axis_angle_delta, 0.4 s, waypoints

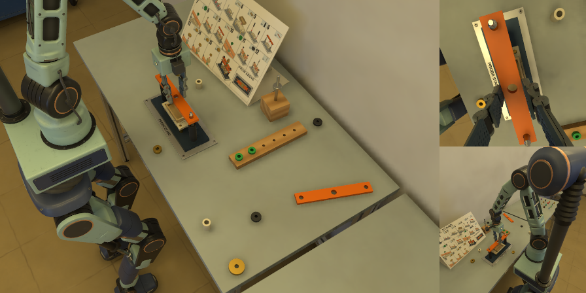R 364 15 140, -1 1 -100, 100 -1 -1, 33. Base. Camera 3 -873 1168, 29 51 -81, 86 -51 -1

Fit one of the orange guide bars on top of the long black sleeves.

position: 0.0 -0.1 -2.3; rotation: 0.06 -0.96 0.29 0.2; gripper: 2.4
base: 0.0 0.0 0.0
